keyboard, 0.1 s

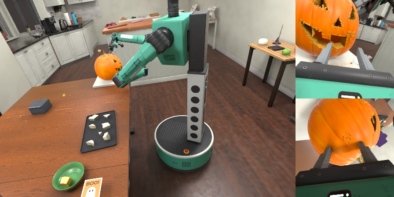R -430 487 1659, -21 64 -74, 69 -44 -57, 70. L -284 593 1533, -84 -7 54, 54 -6 84, 62. Base. Camera 1489, -7 54 84, 99 12 0

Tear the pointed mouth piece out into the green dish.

R> x1 L> a7 w7 B 0 0 0.1
